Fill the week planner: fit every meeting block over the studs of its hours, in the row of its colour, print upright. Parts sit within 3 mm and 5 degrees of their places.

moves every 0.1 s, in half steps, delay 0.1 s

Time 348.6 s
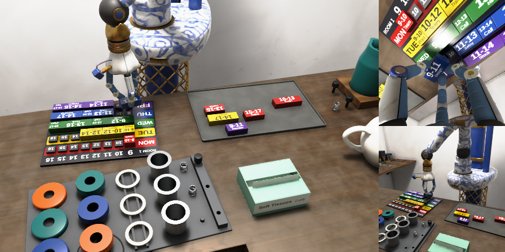C541 R456654462503600491463509592026t500466647i512508646m488508647e498535506

R485518506499526502500
R495512504500510500500
R499508502
R500504500
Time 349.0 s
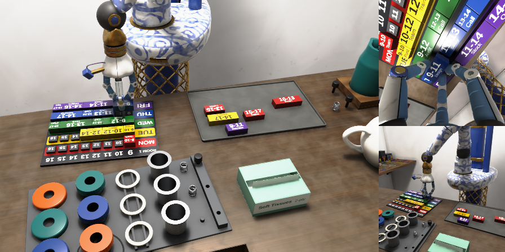C541 R453658464501600490486510598026t500466647i512508646m488508647e498538503

hold
R500500500
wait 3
R500508500500500497500
R500516500499500494500
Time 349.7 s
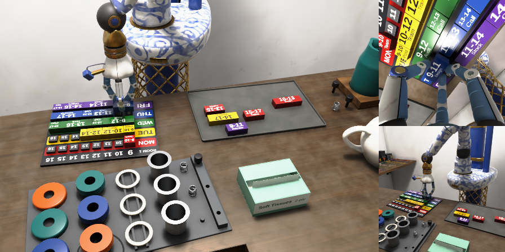C541 R453659464501600490485510598026t500466647i512508646m488508647e498538503

R496516499
R497514500500500497500
R498510499
R500508500
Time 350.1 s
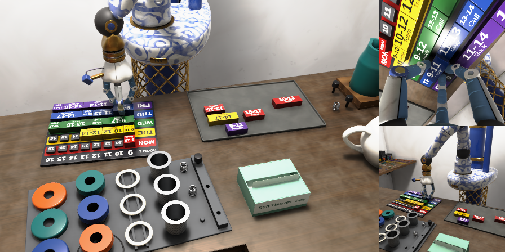C541 R452663464504599490486510598026t500466647i512508646m488508647e496540500

hold
R500502500
R500502500
hold
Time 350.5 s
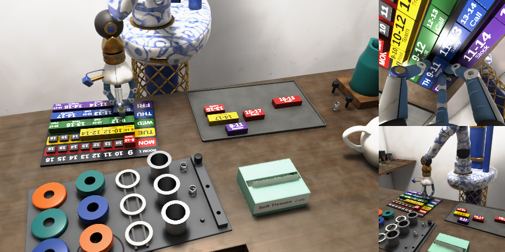C541 R452664464504599490486510598026t500466647i512508646m488508647e495541499

Rt500499499i503499501m498499500
Ri504499502m497499500
Rt500499499i506498502m496498500
Ri505497502
Rt500499500i510502501m492502500
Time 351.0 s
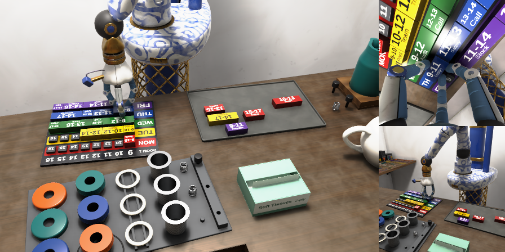C541 R452664464504599490486510598029t500465646i514508647m486508647e495541499

Rt500500501i507503500m494502499
Ri506503499m495504499
Rt500500502i505505499m497504500
Ri505506500m500502501
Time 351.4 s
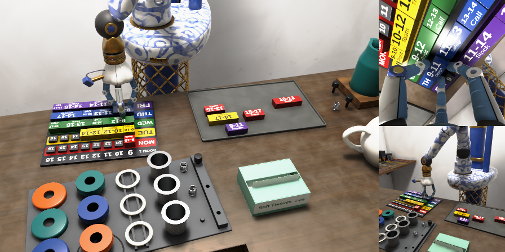C541 R453664464504599490486511598036t500465646i518509647m480510646e495541499

Rt500499501i505507501m502500501
Rt500497499i504507503
Rt500495499i501504503m502499500
Rt500494498i498499502
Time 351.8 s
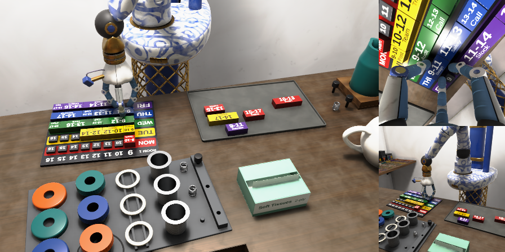C541 R453664464504599490486511598037t500466647i519513645m480512647e495541499

Ri498495502
Ri500493501
R498502499t500498501i503492501
Rt500500503i505494500
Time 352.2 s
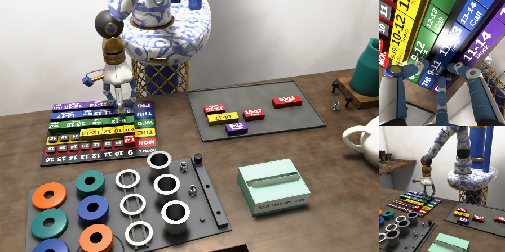C541 R452664464504599490486510598036t500463645i516510648m481511647e495541499

Rt500502504i507498500
Rt500504504i507501499
Ri505504499
Rt500500501i504506499
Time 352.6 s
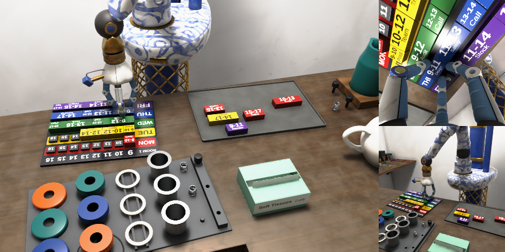C541 R452664464504599490486511598034t500466648i518507647m481511647e495541499

R500494500t500497498i504509501
R500482500t500493497i504510503
R500470500502498501500t500493497i501506503
R506460499502494501500t500499499i499498501
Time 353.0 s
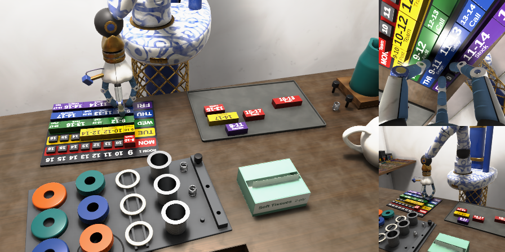C541 R452662464504599490486511598040t500464647i522516647m481511647e496540500

R522462494500478500500t500502500i497494499m499500500e512480527
R543474488500454500500t500503500e512484524
R561486484500432500500t500502500e510488520
R575494482500418500500i499498499
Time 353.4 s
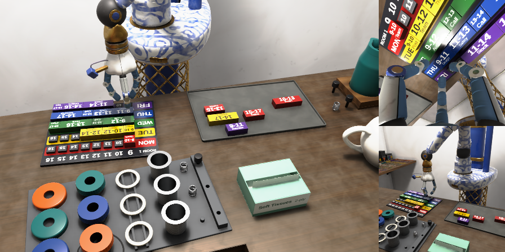C541 R457654462505599491467510594040t500463646i520513647m481511647e498535506

R582498480500412500500
R583500478500410500500
R583500478500410500500
R583500478500410500500
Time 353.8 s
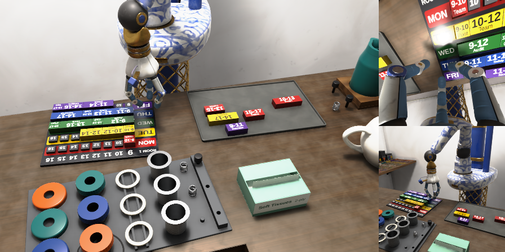C541 R472654458509600495421510561038t500464646i519512647m480511647e500534509

R584500480500410500500
R583500481501412498500e520514498
R583500478500412497500
R583500478498410499500
